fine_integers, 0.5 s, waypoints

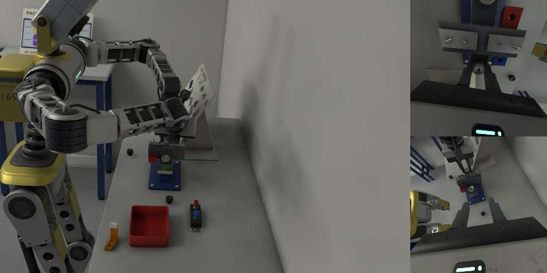R 420 -147 249, 7 74 -67, 100 -9 0, 44. L 396 113 108, 0 0 -100, -99 16 0, 27. Base. Camera 391 -1369 821, 8 90 -42, 100 -5 8
42031,-14666,24901,-18140,-16525,-8075,4374,39567,11276,10849,20391,-23895,-13,2677,0,0,0

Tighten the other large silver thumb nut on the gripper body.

42039,-14670,24924,-18140,-16527,-8083,4374,39566,11274,10865,5636,-30908,-13,20,-1,3,-3
